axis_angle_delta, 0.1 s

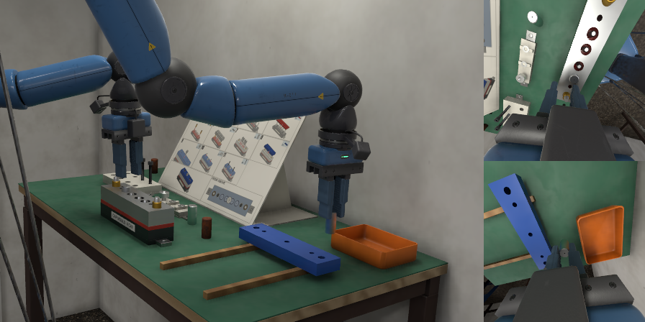R 551 -337 94, 0 0 -100, 99 -11 0, 19. L 333 63 108, 4 -2 -100, -99 -14 -3, 28. Base. Camera -248 -1121 415, 59 78 -21, 81 -59 4

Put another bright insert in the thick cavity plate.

right position: -2.3 2.9 2.1; rotation: 0.09 0.32 0.94 0.9; gripper: 0.0
left position: 2.4 3.6 0.5; rotation: -0.17 -0.22 0.96 9.5; gripper: 3.8
base: 0.0 0.0 0.0
